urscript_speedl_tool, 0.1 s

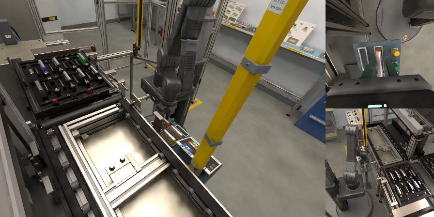R 95 641 620, 0 100 0, 76 0 65, 36. Base. Camera 686, 9 67 74, 99 -13 0

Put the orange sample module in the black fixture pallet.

speedl(in_tool([0.000, 0.000, 0.000, 0.00, 0.00, 0.00]), a=5)
rq_move(255)
set_base([0.000, 0.000, 0.00])
